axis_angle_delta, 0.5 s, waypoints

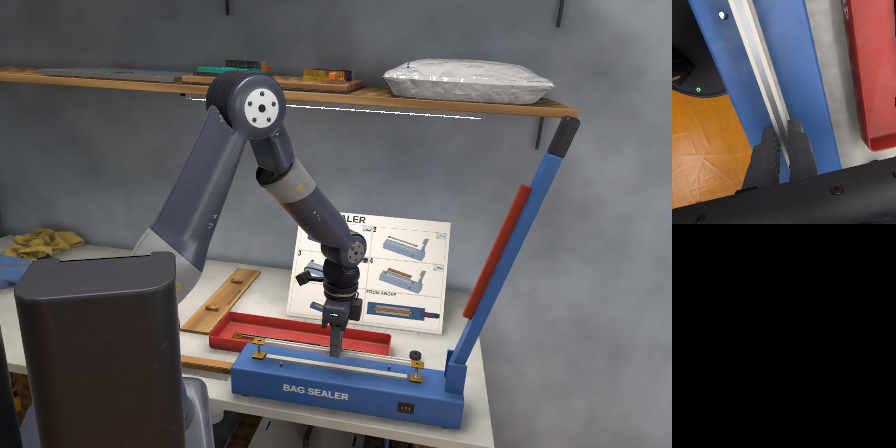R 196 -368 116, 0 2 -100, 89 -46 -1, 11. Base. Camera -655 -75 685, 90 -30 -32, -30 -95 5

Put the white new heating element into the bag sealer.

position: 0.0 0.0 -1.1; gripper: 0.0
base: 0.0 0.0 0.0
